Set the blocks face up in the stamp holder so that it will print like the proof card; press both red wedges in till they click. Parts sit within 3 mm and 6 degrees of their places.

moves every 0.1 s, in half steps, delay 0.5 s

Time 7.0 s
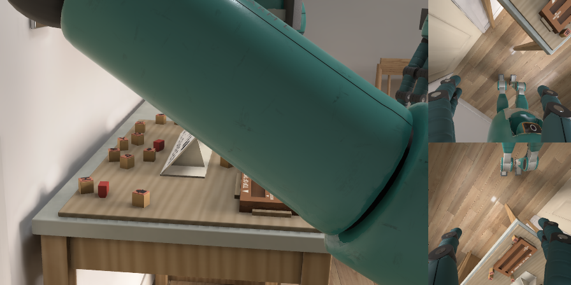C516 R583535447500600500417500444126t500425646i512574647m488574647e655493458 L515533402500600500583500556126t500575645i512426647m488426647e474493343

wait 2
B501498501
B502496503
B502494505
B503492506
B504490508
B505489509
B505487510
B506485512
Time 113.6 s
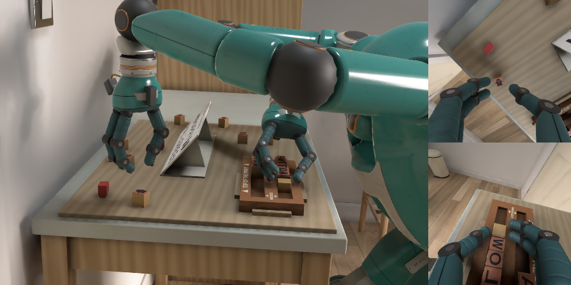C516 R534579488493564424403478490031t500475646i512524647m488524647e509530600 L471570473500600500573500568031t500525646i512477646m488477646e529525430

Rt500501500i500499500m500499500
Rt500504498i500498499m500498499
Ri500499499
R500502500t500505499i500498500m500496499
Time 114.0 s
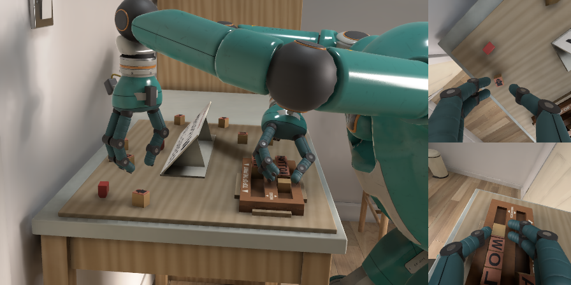C516 R534579488493564424403478490025t500479646i512521647m488520647e509530600 L470570473500600500573500568031t500525646i512477646m488477646e529525430

Rt500504499i500498500
hold
Rt500504499
hold
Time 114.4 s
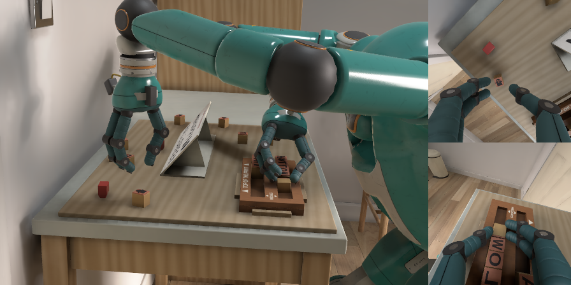C516 R534579488493564424403478490019t500481645i512517646m488518647e509530600 L471570473500600500573500568031t500525646i512477646m488477646e529525430

Rm500495499
Rt500505498i500499499
R499502499501500501500m500495498
R499500499508500500500
R498498496516500498500
R497496492524500498500
R498494490530500498500
R497494489535500498500
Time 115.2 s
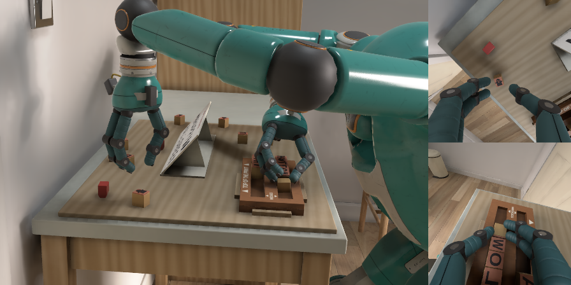C516 R534579488493564424403477490016t500482645i512514645m488517647e509530600 L471570473500600500573500568031t500525646i512477646m488477646e529525430

R497494486538500498500e517434433
R497494486538500498500e520446430
R497496486538500498500e518464432
R497496486537500496500e520478427
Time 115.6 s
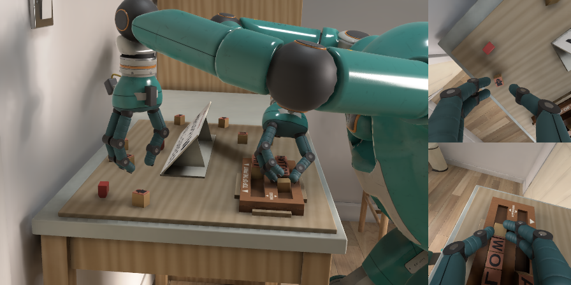C516 R534579487493572431403480488016t500482645i512514645m488517646e509523595 L471570473500600500573500568031t500525646i512477646m488477646e529525430

R497498483537500496500m500496499e521482429
R498500484538500498500
R500500486538500498500t500502500
R500502486537500496500i500499500
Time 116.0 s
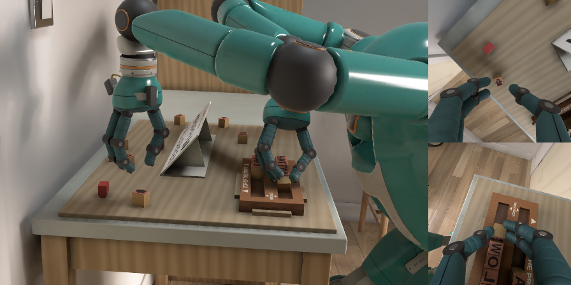C516 R534578485495589455402486483016t500482645i512514645m488517646e513509578 L471570473500600500573500568031t500525646i512477646m488477646e529525430

R498500490521500498500
hold
R499500501500500500500t500497502i500502502m500502502
Rt500496502
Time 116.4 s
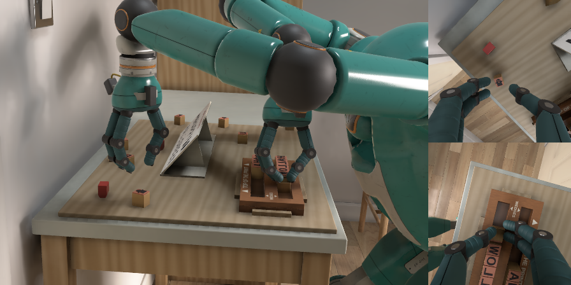C516 R533578482498598482402494480010t500486644i512514645m488513645e518507562 L470570473500600500573500568031t500525646i512477646m488477646e529525430

hold
R500500500t500493500i500506500m500506500
R500496503493500502500t500489500i500509500m500509500
R500492506484500502500
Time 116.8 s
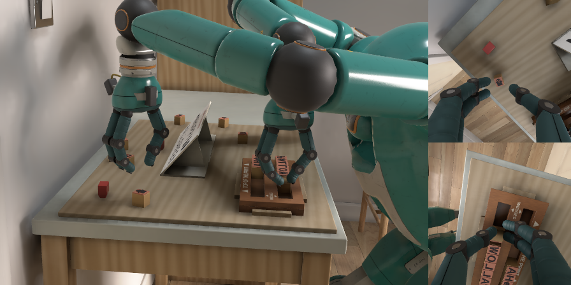C516 R533578481499600495402499480009t500487644i512513645m488513645e521507556 L470570473500600500573500568031t500525646i512477646m488477646e529525430

R502492510473500502500t500496500
R503496511465500502500
R503498514460500504500
R502500516458500504500
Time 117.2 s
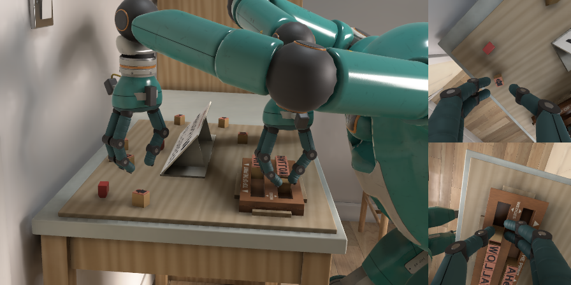C516 R533578481499600495402498480020t500481646i512518647m488517647e520507558 L470570473500600500573500568031t500525646i512477646m488477646e529525430

R502502516458500504500
R502502516459500502500e483520578
R502504516459500502500
R503506514459498502500
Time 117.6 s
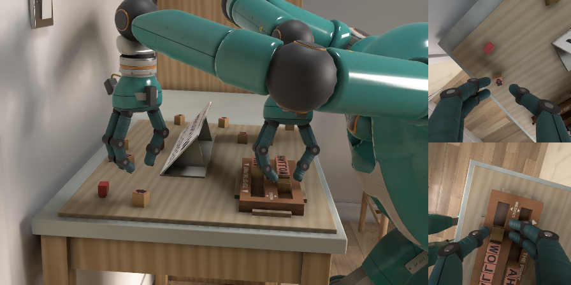C516 R534576483497596474402492481033t500474646i512524647m488524647e515507571 L470570473500600500573500568031t500525646i512477646m488477646e529525430

R503508511462498502500
R502508510468500502500
R500508506479500502500
R499506501489500503500
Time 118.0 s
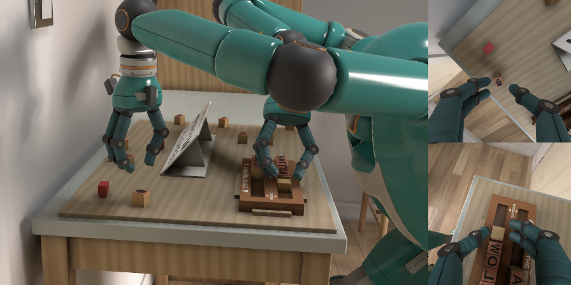C516 R534576485495586449403484484033t500474646i512524647m488524647e512510584 L470570473500600500573500568031t500525646i512477646m488477646e529525430

R500506500496500502500
R500506500t500506500i500494500m500494500
hold
Rt500506500i500494500m500494500
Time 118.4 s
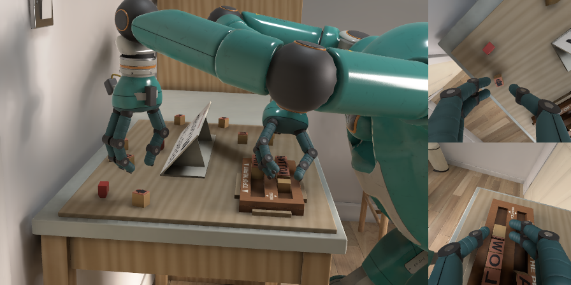C516 R534578488494567426403479489033t500474646i512524647m488524647e509525599 L470570473500600500573500568031t500525646i512477646m488477646e529525430

Ri500497500m500498500
Rt500504499i500497499m500496499
Rt500504499i500497499
Ri500497499m500496499
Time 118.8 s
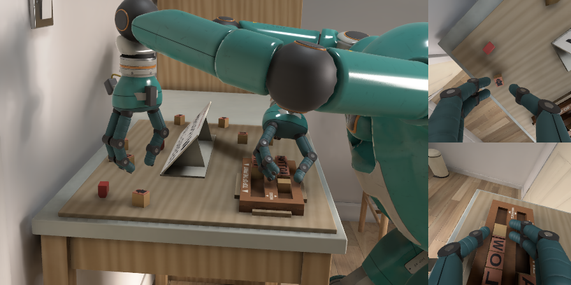C516 R534579488493564424403477490027t500477646i512522647m488521647e509528599 L470570473500600500573500568031t500525646i512477646m488477646e529525430

hold
R500502500m500496499
hold
hold
hold
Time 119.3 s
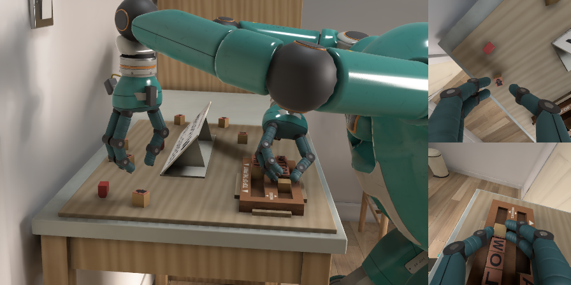C516 R534579488493565424403477490017t500483645i512515646m488517647e509528599 L470570473500600500573500568031t500525646i512477646m488477646e529525430

hold
R500504500
Re500496500
R500506500
hold
R500506500
R499506499
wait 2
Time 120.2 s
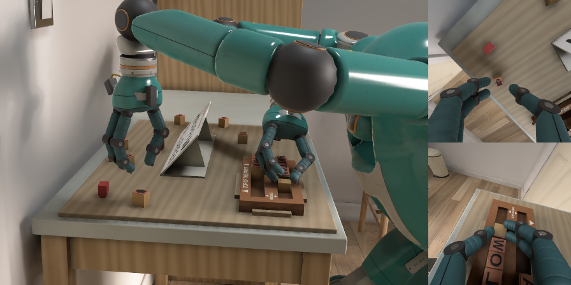C516 R534579488493564424403477490016t500483645i512515646m488517647e509528599 L471570473500600500573500568031t500525646i512477646m488477646e529525430

R500506500
hold
hold
hold
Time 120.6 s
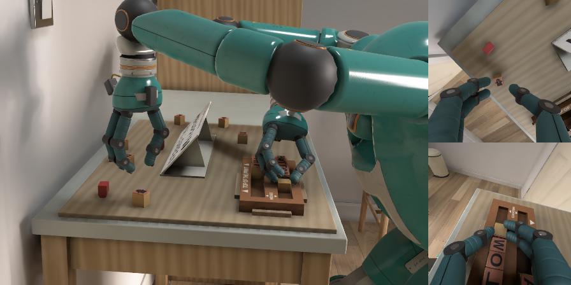C516 R534580488493564424403477490017t500482645i512515646m488518647e509528599 L471570473500600500573500568031t500525646i512477646m488477646e529525430

hold
R499506499500500500500
R499506499500500503500
hold
R500506500500502503500
R497504500
R497502500501500501500
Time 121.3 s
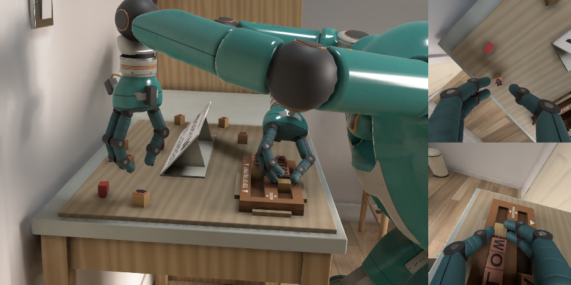C516 R534580488493564424403477490017t500482645i512515646m488518647e509528599 L471570473500600500573500568031t500525646i512477646m488477646e529525430

R497500500
R499500499
R499498499504500498500
R499498499508500500500
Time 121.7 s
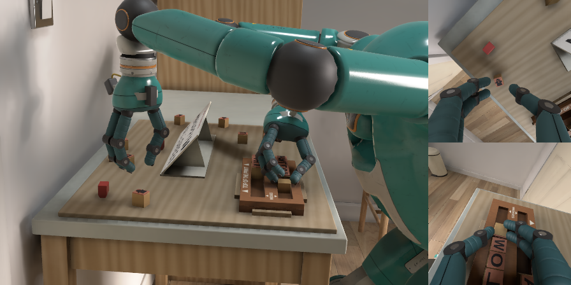C516 R535580488491564423404475490017t500483645i512515646m488518647e509529599 L471570473500600500573500568031t500525646i512477646m488477646e529525430

R498498496511500500500
R498496496514500500500
R500496494517502500500
R498496493518502498500e508454466
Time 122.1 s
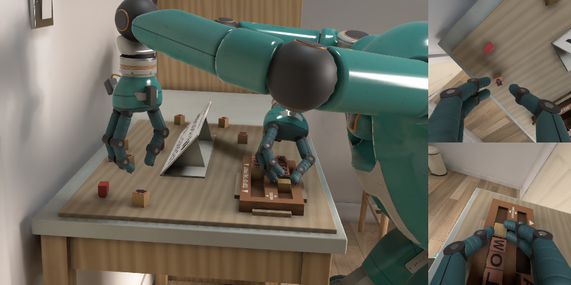C516 R534579488491565424404475490017t500482645i512515646m488518647e509528599 L471570473500600500573500568031t500525646i512477646m488477646e529525430

R498498493521500498500
R498496493521500498500
R500496492523500499500
R500498492524500498500
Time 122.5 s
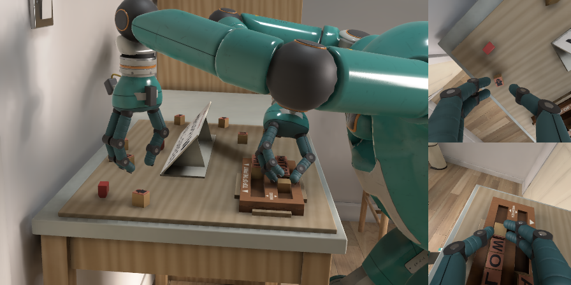C516 R534579487492572431403477488017t500482646i512515646m488518647e510520593 L470570473500600500573500568031t500525646i512477646m488477646e529525430

R498498490524500498500
R498496490524502498500
R500498492523502497500
R500498492523500497500e515484456
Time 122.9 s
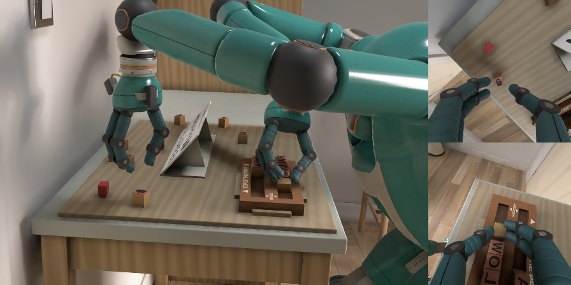C516 R534578486493582444403481485017t500482646i512515646m488517647e512511586 L470570473500600500573500568031t500525646i512477646m488477646e529525430

R497500492524500498500
R498500490524500498500
R498500490523500497500
R498500490521500498500
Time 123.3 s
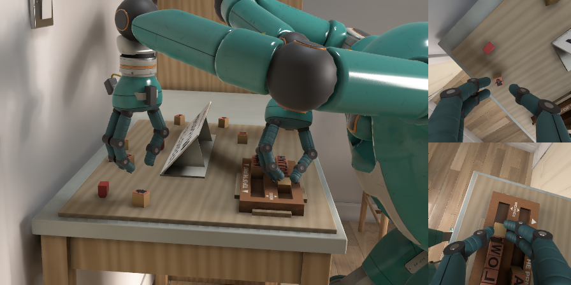C516 R534578484494591459403486482017t500482646i512515646m488517647e514507577 L471570473500600500573500568031t500525646i512477646m488477646e529525430

R498500490523500499500
R498502490524500498500
R498502490523500497500
R500502492523500497500
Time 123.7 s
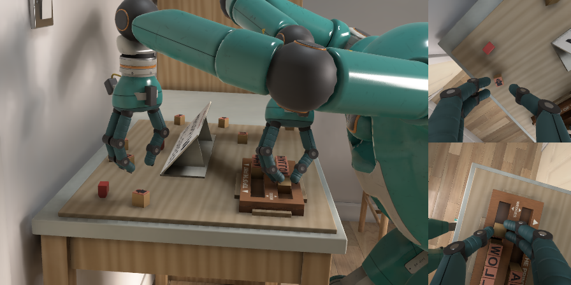C516 R534578483496597476402491480017t500482646i512515646m488517647e517505567 L471570473500600500573500568031t500525646i512477646m488477646e529525430

R498504493524500498500
R500504492523500499500
R498504490520502500500
R497506492518502498500
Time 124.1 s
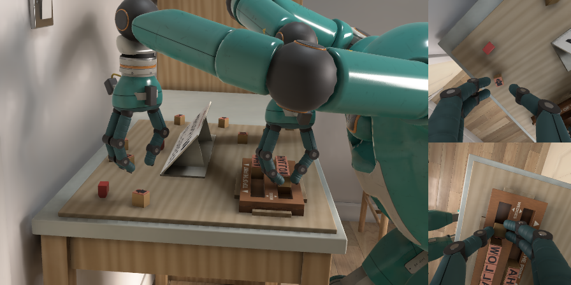C516 R534578481498600493402497479017t500482646i512515646m488517647e521506557 L471570473500600500573500568031t500525646i512477646m488477646e529525430

R498506493513500498500
R498506493507500498500
R497504494500500500500
R498504496496500499500
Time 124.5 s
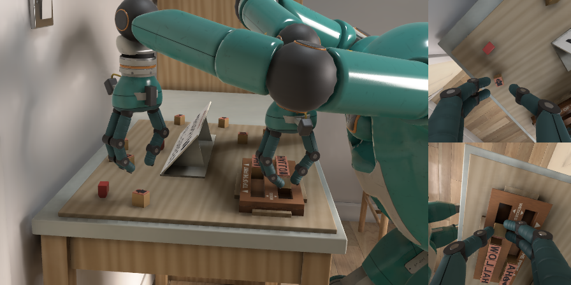C516 R534578480500600509402502480017t500482646i512515646m488517647e525508547 L471570473500600500573500568031t500525646i512477646m488477646e529525430

R498504496492500500500
R498504496490500502500e495492511
R498504496490500502500
R500504497489500500500
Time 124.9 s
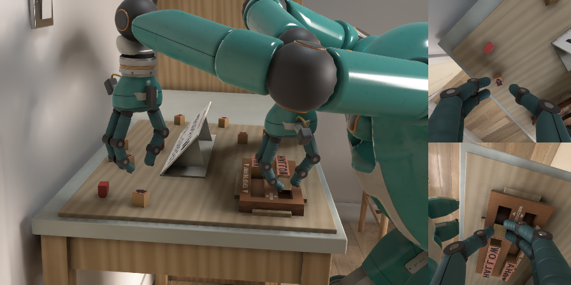C516 R534578478501599516402505480017t500482646i512515646m488517647e528509543 L471570473500600500573500568031t500525646i512477646m488477646e529525430

R501502499489500500500t500502499i500499500
R500502500492500500500
hold
Rt500501500m500499500
